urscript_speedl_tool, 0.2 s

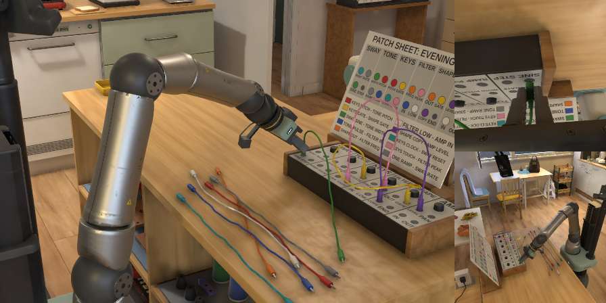R 187 589 1438, 63 70 35, -48 -1 88, 11. Base. Camera 677, 0 39 92, 100 0 0

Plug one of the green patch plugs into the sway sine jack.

speedl(in_tool([0.016, 0.000, 0.015, 0.00, 0.00, 0.00]), a=5)
rq_move(254)
set_base([0.000, 0.000, 0.00])
